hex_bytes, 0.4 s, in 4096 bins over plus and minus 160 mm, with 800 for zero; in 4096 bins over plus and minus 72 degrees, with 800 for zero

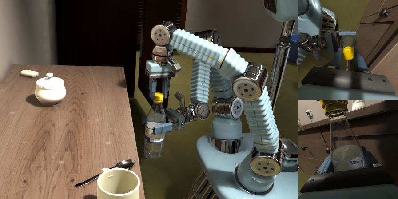R 48 639 1131, -85 2 -53, -53 -1 85, 73. L 68 520 1143, 0 100 0, -94 0 -35, 36. Camera 1398, 3 43 90, 100 -7 0

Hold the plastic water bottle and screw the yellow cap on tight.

8008008008008008004887FE8088067FF809D03FFF
